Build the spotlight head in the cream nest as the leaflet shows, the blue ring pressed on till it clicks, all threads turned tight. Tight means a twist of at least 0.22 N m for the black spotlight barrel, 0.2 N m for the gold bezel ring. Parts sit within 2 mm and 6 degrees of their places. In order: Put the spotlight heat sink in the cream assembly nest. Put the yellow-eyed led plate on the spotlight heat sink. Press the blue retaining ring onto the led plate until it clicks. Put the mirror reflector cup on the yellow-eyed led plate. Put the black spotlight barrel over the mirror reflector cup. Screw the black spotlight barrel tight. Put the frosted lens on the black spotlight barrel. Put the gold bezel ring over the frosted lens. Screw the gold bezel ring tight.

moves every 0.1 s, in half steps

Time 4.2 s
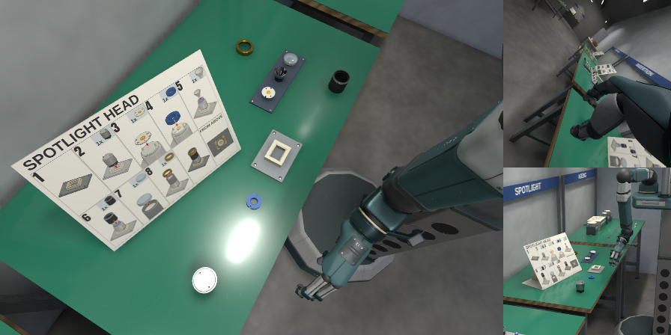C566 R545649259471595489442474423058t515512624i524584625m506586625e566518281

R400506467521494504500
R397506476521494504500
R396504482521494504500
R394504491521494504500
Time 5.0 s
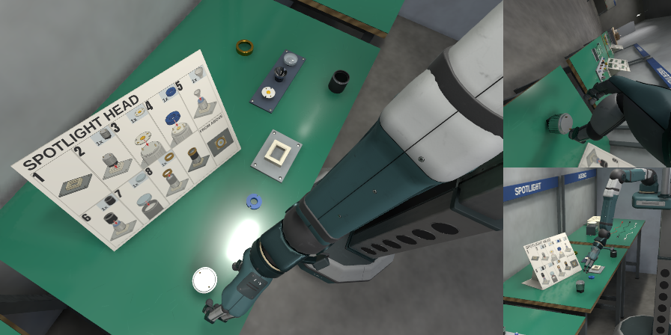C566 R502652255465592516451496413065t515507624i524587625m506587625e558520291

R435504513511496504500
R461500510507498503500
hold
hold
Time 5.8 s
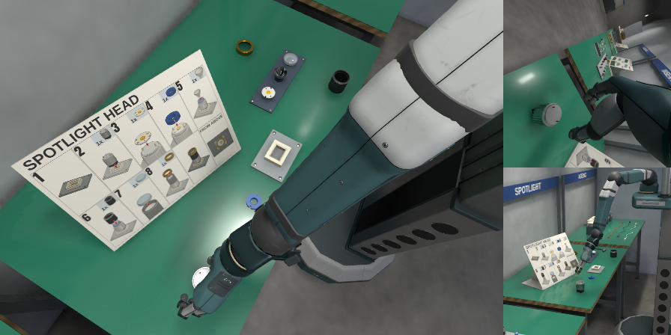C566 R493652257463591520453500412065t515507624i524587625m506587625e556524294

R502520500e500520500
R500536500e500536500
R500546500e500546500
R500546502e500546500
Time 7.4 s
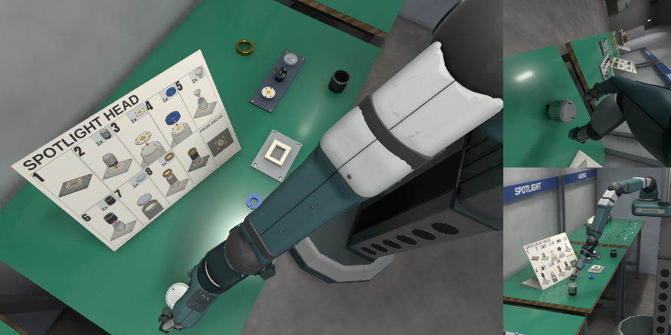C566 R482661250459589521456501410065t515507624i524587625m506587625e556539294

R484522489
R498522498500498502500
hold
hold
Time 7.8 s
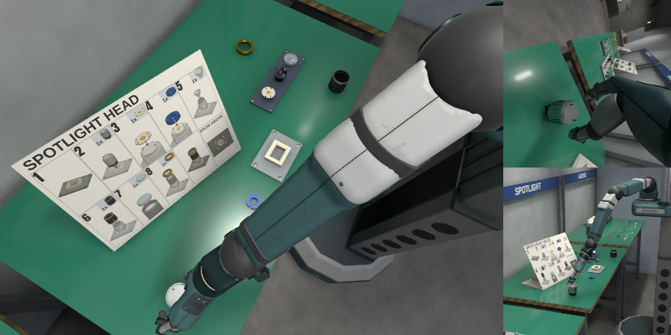C566 R481665249458588521457501410065t515507624i524587625m506587625e556545294

hold
hold
R497516496
R497532495
R499542496
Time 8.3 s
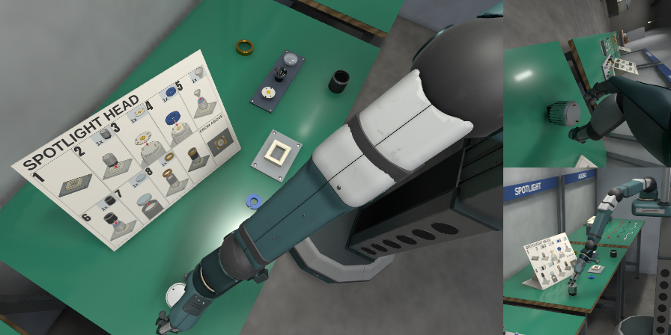C566 R481667249458588521457501410065t515507624i524587625m506587625e556549294

R500540498498500502500
R500538500
R500532500
R500520500
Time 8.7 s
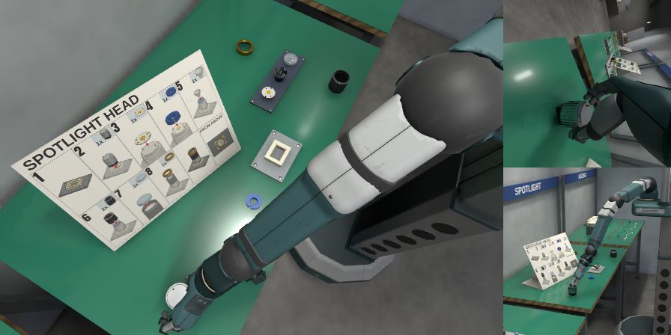C566 R480675249457588520457500410065t515507624i524587625m506587625e558558295

hold
hold
hold
Rt500505500i500495500m500495500
hold
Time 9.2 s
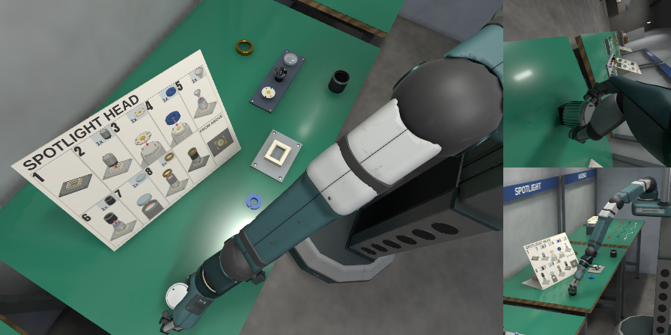C566 R480677249457588520457500410064t515508624i524586625m506586625e558559295

Rt500505500i500495500m500495500
Rt500504500i500495500m500495500
Rt500504500i500495500m500495500
Rt500499500i500495500m500495500
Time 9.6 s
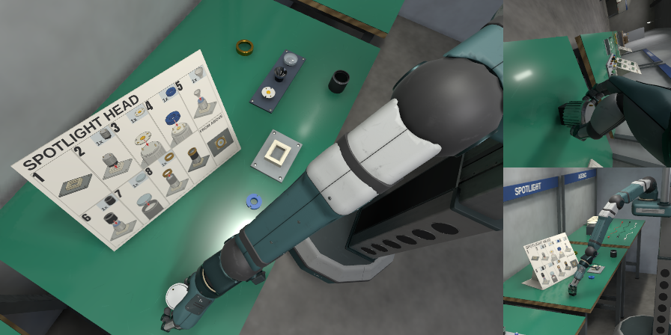C566 R480677249457588520457500410053t515512624i524580625m506580625e558559295

Ri500495500m500495500
Ri500495500m500495500
Rt500505500i500499500m500499500
Rt500507500
Rt500508499i500500499m500499499
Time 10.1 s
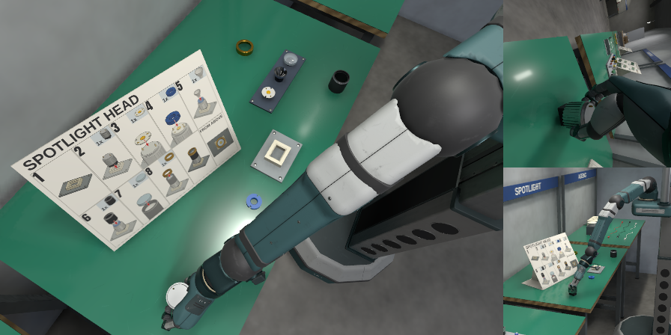C566 R480677249457588520457500410050t515511625i524576625m506576626e558559295

Ri500499500
Rt500506500i500498500
Ri500497500
hold
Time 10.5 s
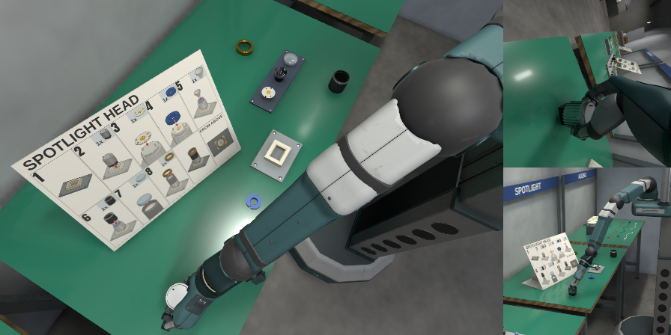C566 R480677249457588520457500410049t515512624i524576625m506576625e558559295

R500498500497504495500
R498498500493514487500
R494498501487524478500
R492498502485532475500
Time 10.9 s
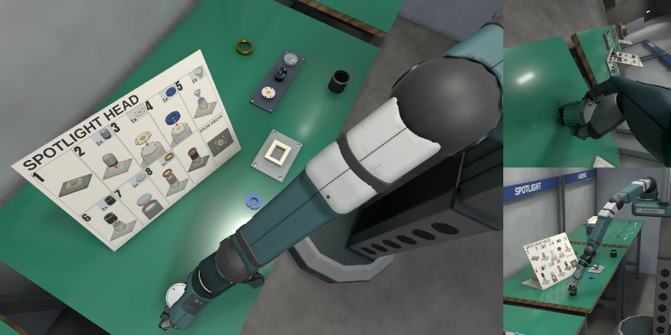C566 R480677249467592519449500414049t515513625i524576625m506576625e558560296

R493498504480538473500
R495498503481540475500
R495500503479540478500
R496500503478540480500t502505500
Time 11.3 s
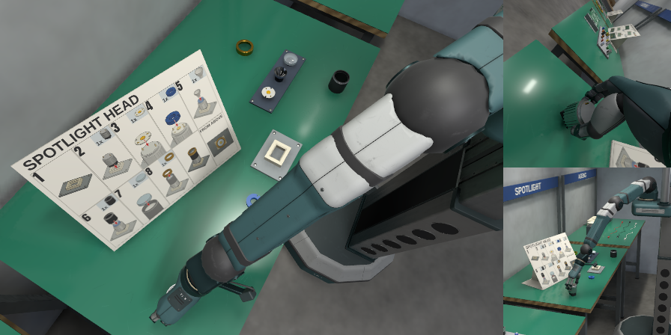C566 R480677249486598513430500429049t514513625i524576625m506576625e558562298

R497500505480536484500
R497500505483530487500
R498500502488520492500
R498500502
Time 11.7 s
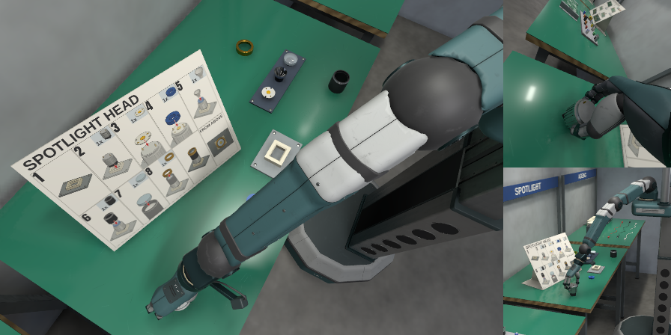C566 R480677249500600501414500449049t515513625i524576625m506576625e557563299

hold
R500500502500500500500
R500500500
hold
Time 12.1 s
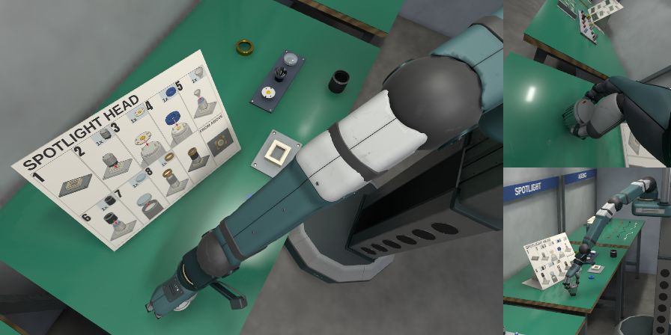C566 R479677249500600500413500450049t516513625i524576625m506576625e557563299

hold
Rt500509499i499495500m500496500
Rt501515498i499493499m500494499
Rt501516498i499492499m500493499
R500496502t501516497i499491498m500492498
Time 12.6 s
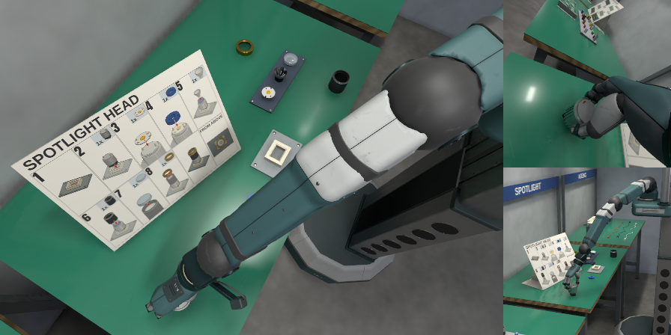C566 R479677249500600500413500450047t516514625i524576626m506576625e557563299

R506476509
R513458522500502500500
R531460551500506500500t500516498
R551476582500510500500
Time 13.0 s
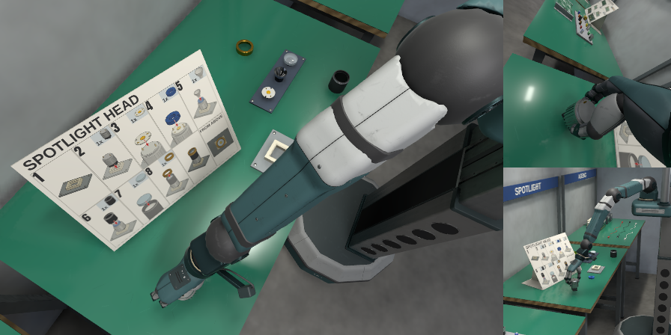C566 R484670257500600500412500452047t516514624i524575625m506575625e554549299

R560486598500510498500
R561488600500512498500
R561490600500512498500
R561492602502512498500
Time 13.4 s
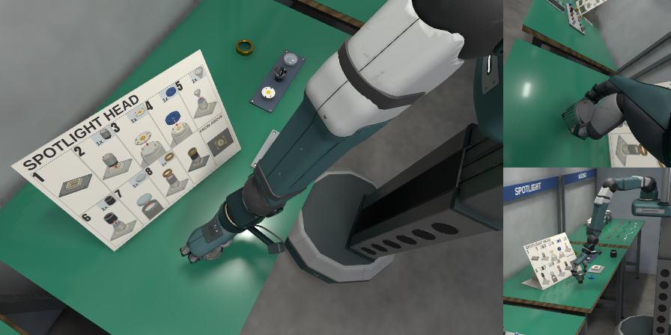C566 R497668277500600499408499460047t515513624i524575625m506575625e550534304

R559492602502514498500
R559492602500514500500
R559492602500516500500
R559492602502518498500
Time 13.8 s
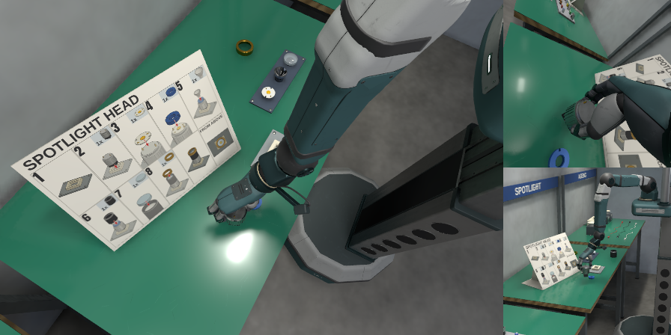C566 R510666297499600499404499470047t515513624i524575625m506575625e548527312

R559492602502518498500
R559490602502520500500
R560490604500522500500
R560492604500524498500
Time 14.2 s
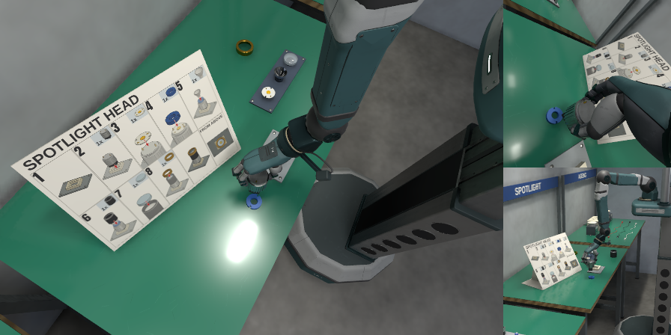C566 R522664318500600499401500485047t515513624i524575625m506575625e545524324

R559492602500524498500
R559492602502526500500
R556496597502526500500
R549504584500524500500
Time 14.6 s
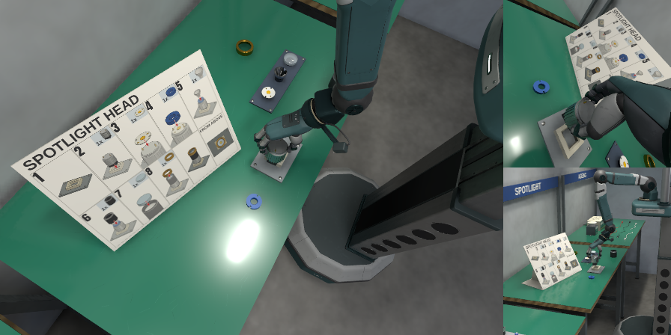C566 R534663338500600499400500503047t515513624i524575625m506575625e544524339

R531516555500516500500
R513526526
R502520508502502498500
hold
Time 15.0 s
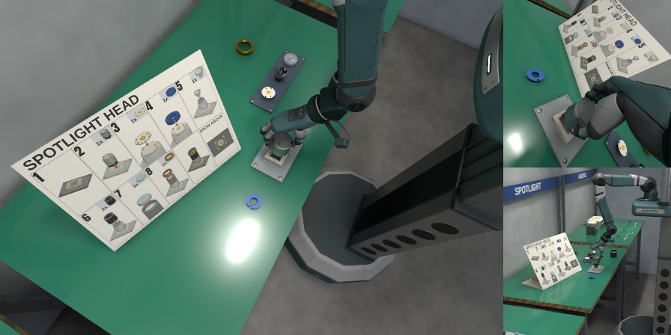C566 R537667342500600499400500508047t515513624i524575625m506575625e543529346

R500500502500500500500
hold
hold
hold
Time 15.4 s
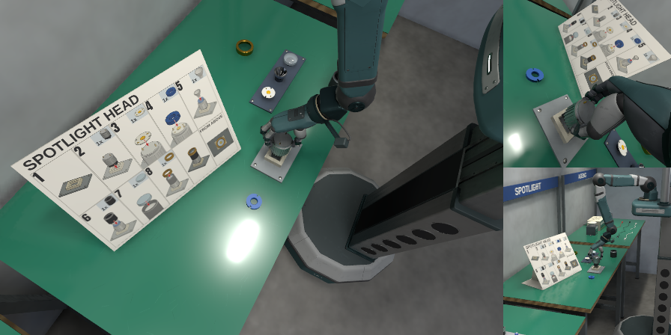C566 R537667342500600499400500509047t515513624i524575625m506575625e543529346

hold
R500502502502498500500
R502504502504494499500t501514499i499493499m501494499
R502506502504494499500t501513499
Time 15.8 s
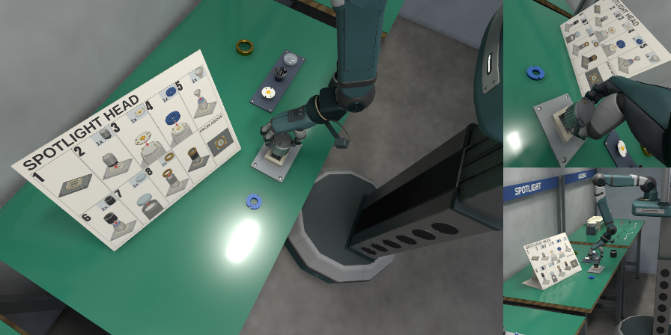C566 R537668343500600501400500506047t515513624i524575625m506575625e543530346

R502506502504494499500i499494499
R502510502t501512499
R500514500502498500500m500495499
R500516500
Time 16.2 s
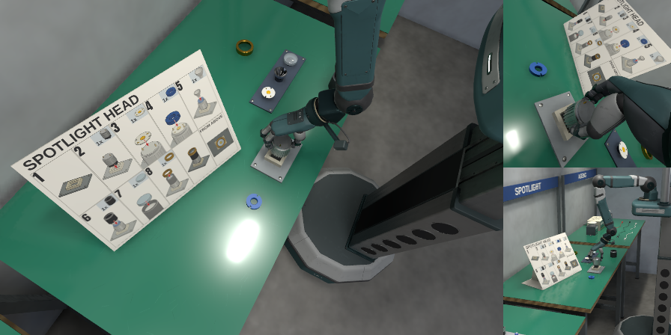C566 R538671343501600503400501504047t516513625i524575625m507575626e543532346

R500516500
R502514500
R502516500i499495500
R500516498t501512499
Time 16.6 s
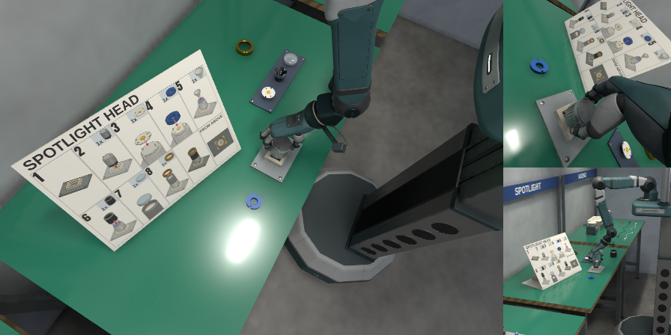C566 R538674343501600503400501504048t516513625i524576625m507576626e543535346

R500510500
R502504500
hold
hold
hold
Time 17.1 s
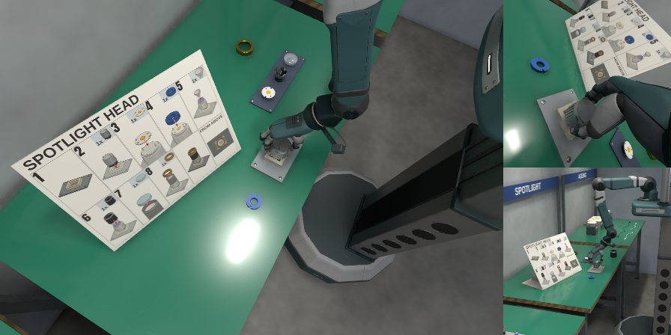C566 R538675343501600503400501504048t516514625i523576626m507576626e543537346

R500500500
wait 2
Rt500508499i500495499m500495499
Rt500503500i500498500m500498500
Rt500499500i500501500m500501500
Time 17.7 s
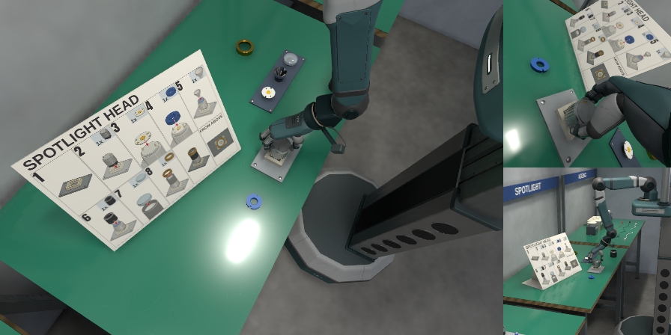C566 R538675343501600503400501504048t516513625i524576626m507576626e543537346

Rt500497500i500503500m500503500
Rt500495500i500505500m500505500
Rt500494500i500509500m500509500
Rt499498500i500506500m500507499
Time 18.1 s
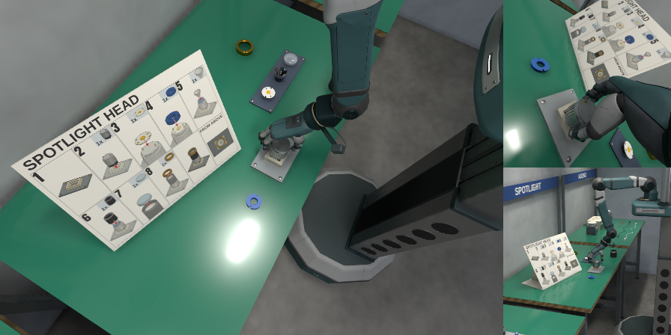C566 R538675343501600503400501504059t516508625i524582626m507582626e543537346

Rm500503499
hold
hold
R500496500t500501500i500499500
R500482500
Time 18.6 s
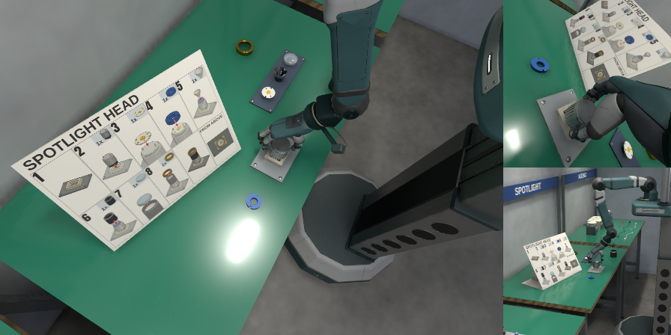C566 R538674343501600503400501504062t515509625i524585626m507585625e543536346

R500466500
R502456500
R500452500
R500456500
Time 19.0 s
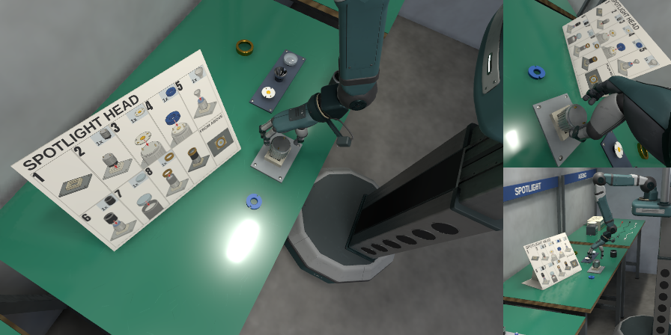C566 R538665343501600503400501504061t515509625i524585626m507585625e543528346

R500464500
R500480500
R500492500
hold
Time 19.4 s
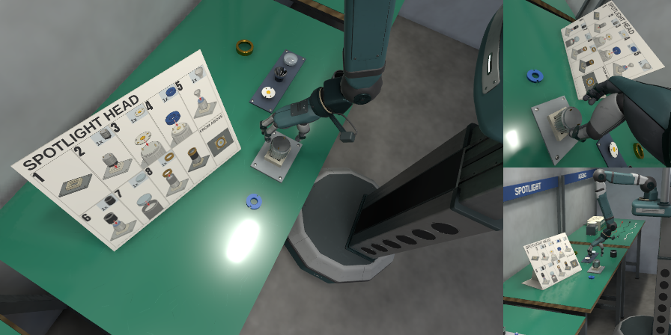C566 R538661343501600503400501504061t515509625i524585626m507585625e544523346

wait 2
Rt500498500i499503500m499494499
Rt500491500i497510500m498479490
Rt500484499i494517499m499466472
Rt500482498i494516498m500468458
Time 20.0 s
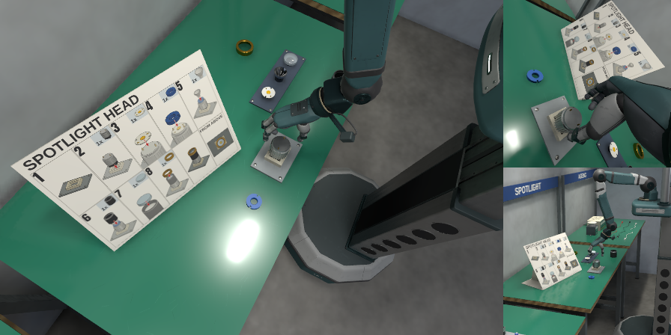C566 R538661343501600503400501504063t515500625i521595626m503562612e544523346

Ri495510498m503481466
Rm501494480
Rm500499491
Rt500499500
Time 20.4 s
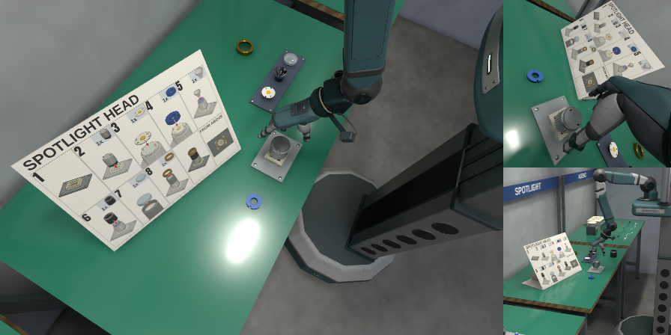C566 R538661343501600503400501504071t515489623i516606624m506544577e544523346

hold
hold
R497508527504504501500t500511502i499495502
R493514556506508501500t500517500i499489501
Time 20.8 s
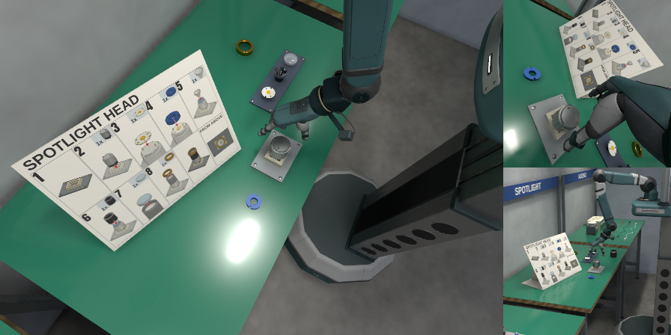C566 R537662347500600505400500505064t515494624i515602625m506544575e544523348

R490522584508512500500t500515498i500489501
R487526600510514500500t500510493i500488495
R487528609512514498500t500510487i500488489
R488528613512514498500t500509488i500488487
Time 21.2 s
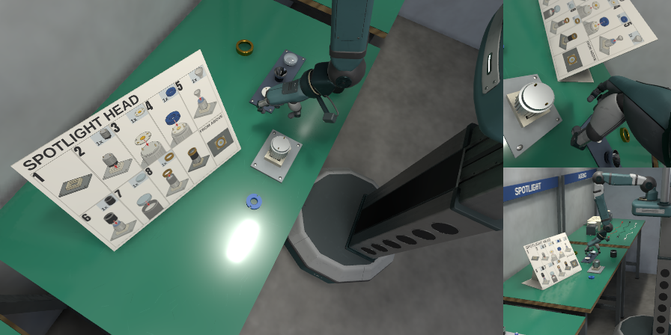C566 R535668367502599511401500515037t516512614i515583617m506544575e546527363

R490528614512514498500t500503500i501496498m500499498
R488528615512512500500t500501497i500499495m500499500
R489530606512510500500t500503495i500500499
R491534596510508498500t500506493i500497498m500500498
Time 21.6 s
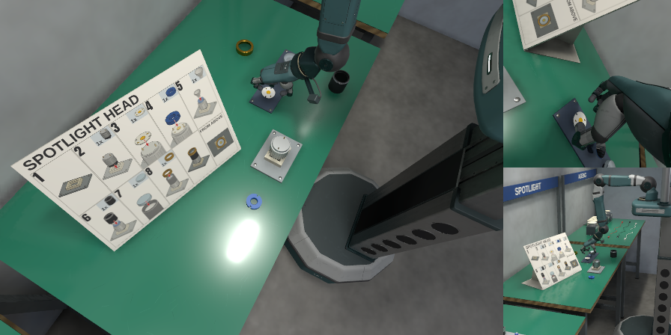C566 R532674389504598519403500523031t516516609i515580613m506543574e552533378

R494538564508506498500t500500497i500499496m500501500
R498538531t500499501i500499498
R502526508t500497500i500501496m500500501
Rt500499500
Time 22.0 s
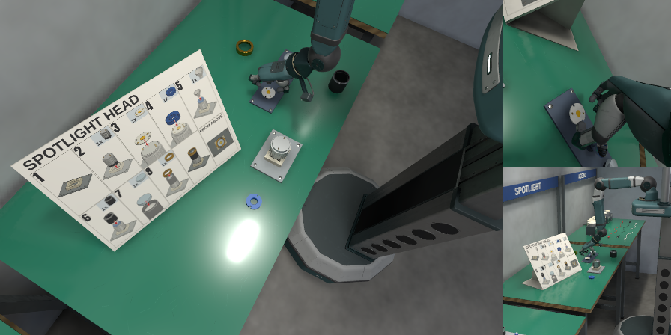C566 R532680395505598521403500525031t516516608i516579610m506544574e554540383

hold
hold
hold
hold
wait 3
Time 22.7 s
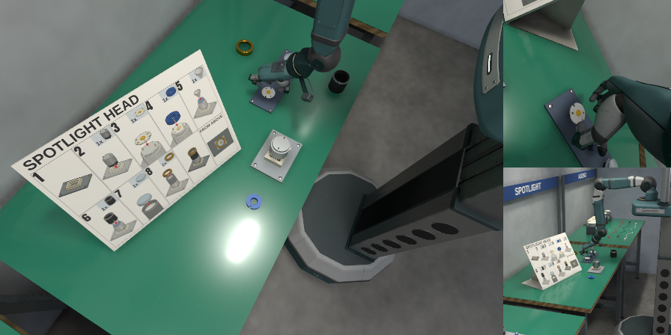C566 R532680395505598521403500525031t516515608i516579608m506544574e554540383

R500512500
R500522500
R500526500
R498522500
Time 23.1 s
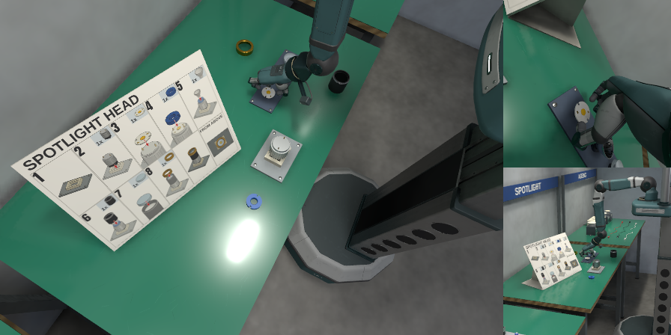C566 R532685395505598521403500525031t516515608i516579608m506544574e554544383

R500514500
hold
hold
Rt501503499i501494500
Rt501504499
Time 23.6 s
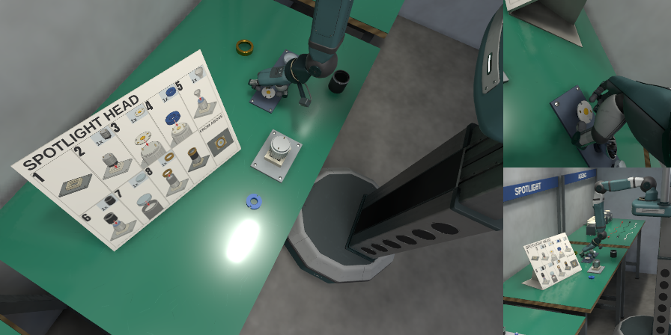C566 R532686396505598521403500525028t516517607i516576608m506544574e555545383

Ri501495500
Rt500505499i500495500
Ri500495500
Ri500495500
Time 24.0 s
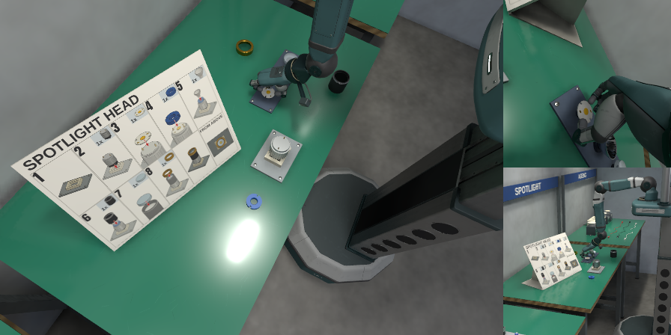C566 R532686396505598521403500525023t516520607i517572608m506544574e555545383

Rt500500499i500498499m500500499
Rm500500497
R500502500
Rt500501500m500500497
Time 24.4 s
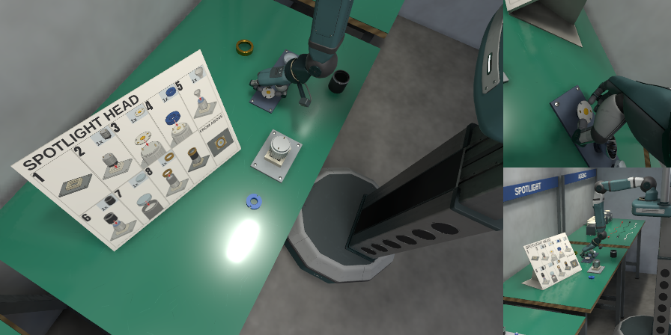C566 R532686396505598521403500525023t516520606i517571608m506544571e555545383

Rm500500497
hold
hold
R500500500492510502500
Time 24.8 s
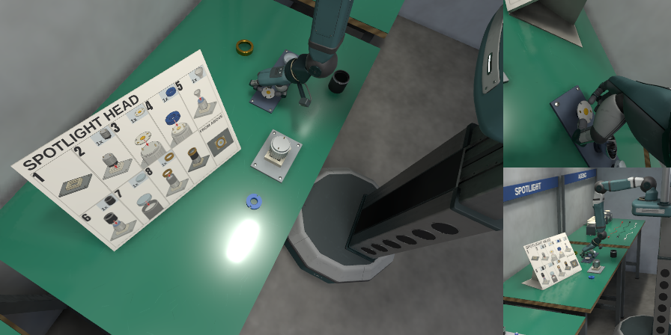C566 R532686395505598521403500526023t516520607i517571608m506544569e555545383

R500500502484522503500
R501502504479530506500
R501502504478536511500
R500502502476538513500
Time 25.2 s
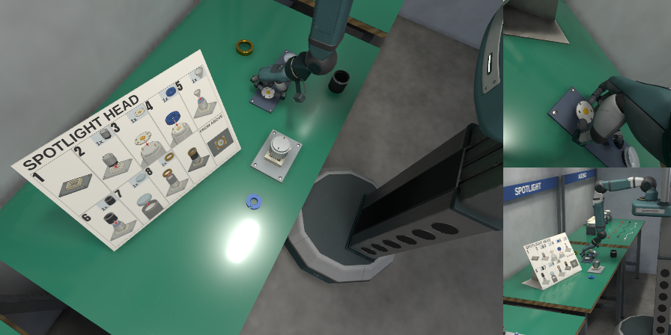C566 R532686395502600505412500547023t516520607i517571607m506544569e555545384

R500502502476538513500
R502502502480532512500
R502502502486524511500
R502502502493514505500
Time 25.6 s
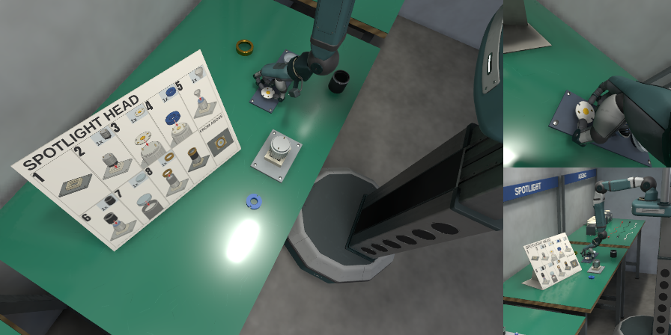C566 R531686395493599492424500564023t516520607i517571607m506544569e556546385

hold
hold
R502476498
R502452489500498500500
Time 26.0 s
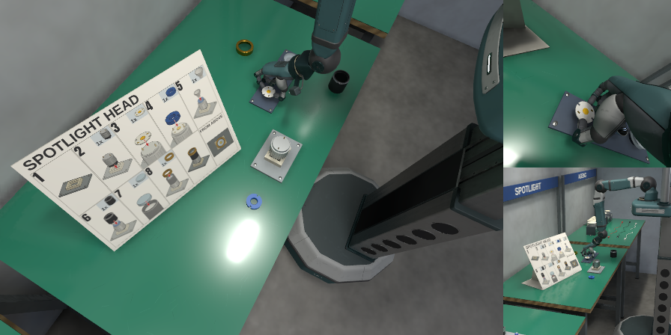C566 R532683395493599492424500565023t516520607i517571608m506544569e556544385

R503440463500490500500t500502499i500497499
R507446431500484500500
R510458406500478500500
R512470396500476500500
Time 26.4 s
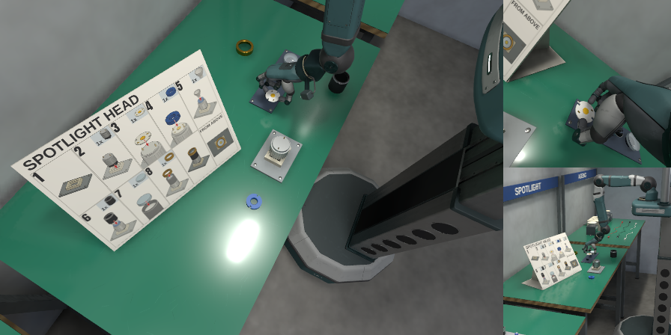C566 R534673380494599492417500555022t517520606i517572608m506544569e552534379

R511476392500474500500
R511476392500472500500
R511476390500470500500
R511476390500470500500
